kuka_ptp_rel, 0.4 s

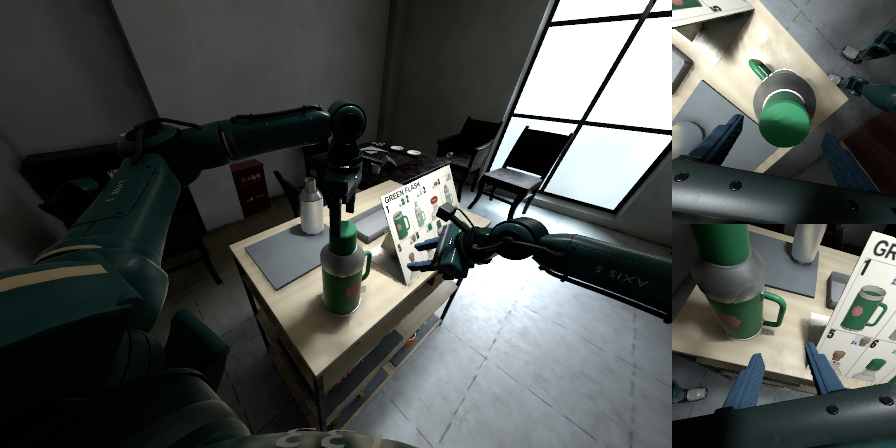R joints 92 17 -102 83 -75 34 -42, 535 100 1076, 20 68 -70, 95 5 31, 48. L joints 105 53 -94 98 100 -97 -31, 470 267 1159, 1 0 -100, -97 -23 -1, 92. Torso joints 500. Base. Head 33 35. Camera 103 48 1445, 69 45 -58, 55 -84 0

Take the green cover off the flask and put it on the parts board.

R: PTP_REL {A1 -10.07, A2 -6.48, A3 1.34, A4 -9.29, A5 1.07, A6 -9.51, A7 5.19}
